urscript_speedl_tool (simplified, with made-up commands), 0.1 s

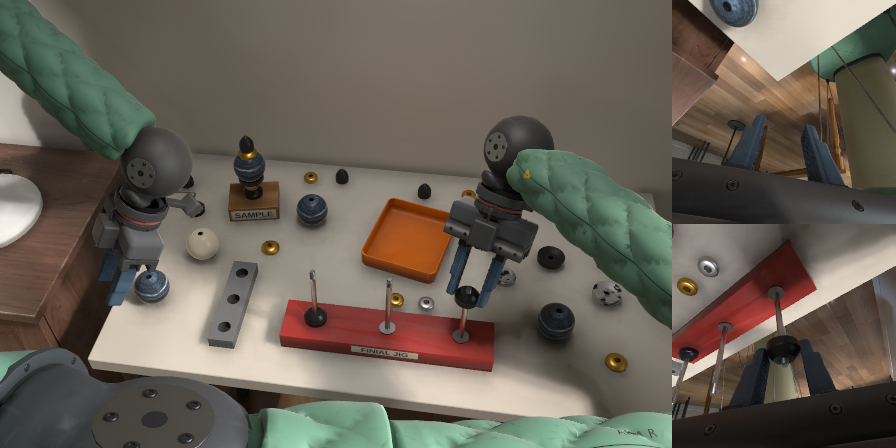R 166 776 624, -27 87 -42, 85 0 -53, 34. L -330 759 632, -44 87 -23, 46 0 -89, 40. Base. Camera 913, -2 71 70, 100 2 0

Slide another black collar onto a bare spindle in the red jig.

right: speedl(in_tool([0.071, -0.001, 0.133, 0.00, 0.00, 0.00]), a=5)
right: rq_move(199)
left: speedl(in_tool([0.000, 0.000, 0.000, 0.00, 0.00, 0.00]), a=5)
left: rq_move(163)
set_base([0.000, 0.000, 0.00])
